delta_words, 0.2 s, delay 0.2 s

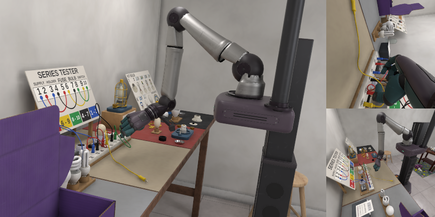R -129 412 1320, -68 71 17, -35 -11 -93, 16, tips 17 25 107, 17 68 108, 6 44 73, -10 41 64, -22 39 57. Base. Camera 506, 2 21 98, 100 -9 0

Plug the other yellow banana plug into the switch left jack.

R right 27 up 8 near 51 tipnear 10 cw 6 tipright 16 close 7t500504500i500497500m500500501r500499501l500500503 B500500500
